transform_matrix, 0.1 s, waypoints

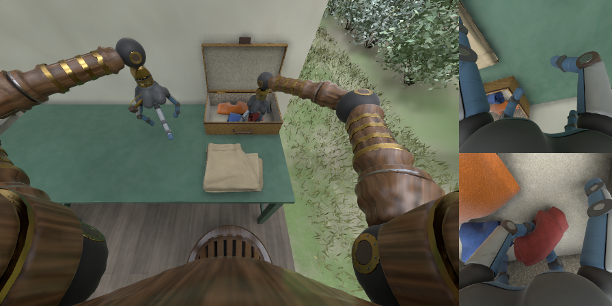R 860 -157 832, 10 6 -99, -85 -51 -12, 11, tips 0 -14 179, 122 0 174, -3 17 179, -121 0 175. L 646 317 1035, 0 0 -100, -47 88 -1, 90, tips 0 55 179, 146 0 158, 0 -55 179, -146 0 157. Base. Head 0 56. Camera 109 2 1549, 55 0 -83, 1 -100 0
right matrix: 0.516 -0.850 0.102 0.860 -0.857 -0.512 0.063 -0.157 -0.001 -0.120 -0.993 0.832; gripper: 0.011; thumb: 0.000 -0.014 0.179; index: 0.122 0.000 0.174; middle: -0.003 0.017 0.179; ring: -0.121 0.000 0.175
left matrix: -0.884 -0.467 0.005 0.646 -0.467 0.884 -0.005 0.317 -0.002 -0.007 -1.000 1.035; gripper: 0.090; thumb: 0.000 0.055 0.179; index: 0.146 0.000 0.158; middle: 0.000 -0.055 0.179; ring: -0.146 0.000 0.157
base: 0.000 0.000 0.000
head: 0.005 0.979

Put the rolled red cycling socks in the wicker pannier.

right matrix: 0.517 -0.849 0.106 0.860 -0.856 -0.513 0.063 -0.157 0.001 -0.123 -0.992 0.832; gripper: 0.000; thumb: 0.000 -0.012 0.177; middle: 0.000 0.011 0.176; ring: -0.123 0.000 0.174
left matrix: -0.884 -0.467 0.005 0.645 -0.467 0.884 -0.005 0.317 -0.002 -0.007 -1.000 1.035; middle: 0.000 -0.054 0.179
head: 0.009 0.979
